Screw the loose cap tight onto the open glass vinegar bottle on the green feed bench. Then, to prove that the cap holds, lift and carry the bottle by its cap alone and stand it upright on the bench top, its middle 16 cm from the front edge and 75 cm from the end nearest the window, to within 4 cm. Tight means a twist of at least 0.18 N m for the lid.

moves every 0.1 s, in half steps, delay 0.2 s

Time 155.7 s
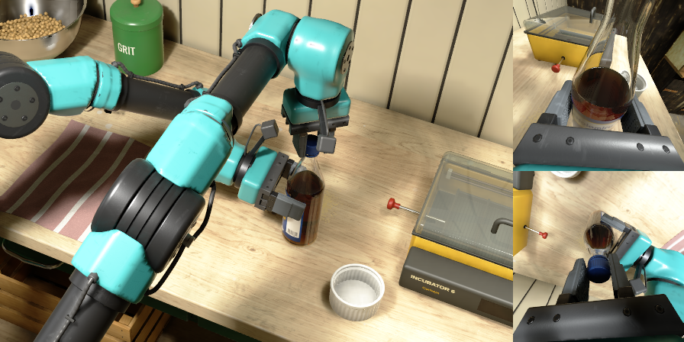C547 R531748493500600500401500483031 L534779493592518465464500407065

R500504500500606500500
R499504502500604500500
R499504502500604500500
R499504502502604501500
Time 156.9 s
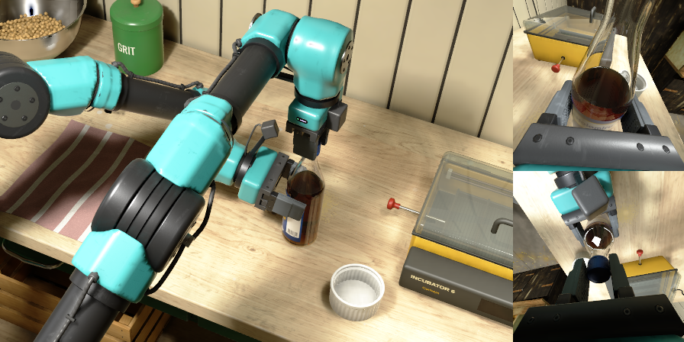C547 R531748493500600500556500583031 L534779492592518465464500407065

R500502500500552500500
R500502500501538498500
R502502501501522498500
hold
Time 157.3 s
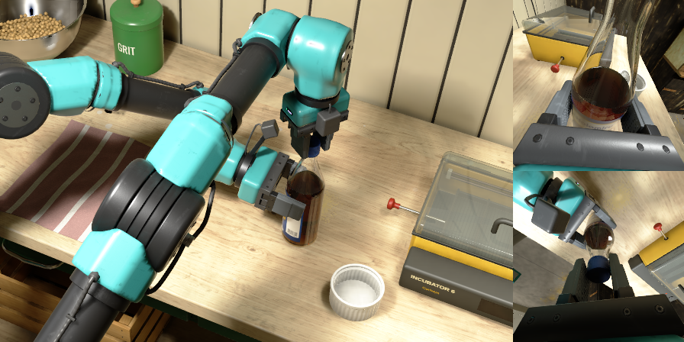C547 R531748494500600499589500546031 L533779492591518464463500407065

hold
L501500503500496500515
L502502501
hold
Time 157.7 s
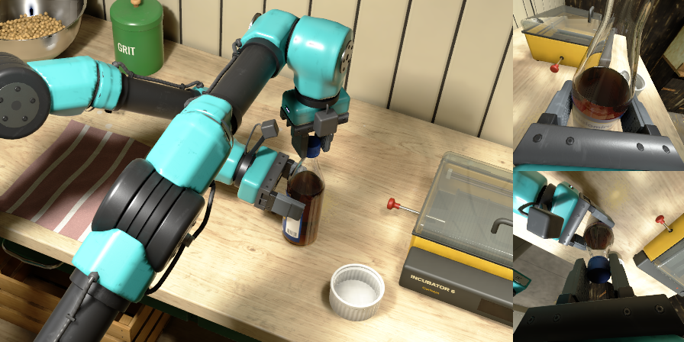C547 R531748494500600500592500539030 L533779492591518463463500407065

hold
L499500502500498500514
L485498506
L465492515
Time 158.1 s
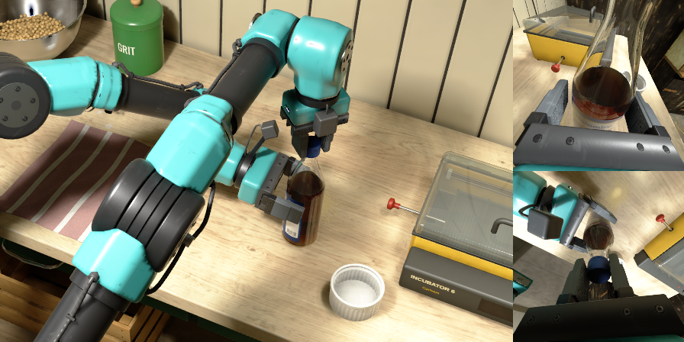C547 R531748493500600500593500537030 L533779493592518465464500407084

L437486525
L413482535
L396480541
L390480543
